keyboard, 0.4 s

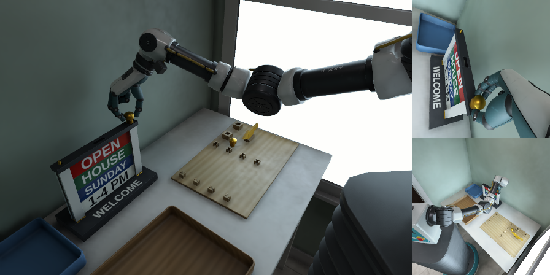R -213 442 724, 0 100 0, -94 0 -34, 24, tips 14 26 124, 24 66 126, 6 66 125, -10 40 66, -22 39 59. Base. Camera 698, 2 58 81, 100 -3 0

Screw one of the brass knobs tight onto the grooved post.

> e38 x19 thumb 3 26 -12 index -2 -14 -6 middle -1 -14 -6 ring 0 0 -5 little 1 0 -3
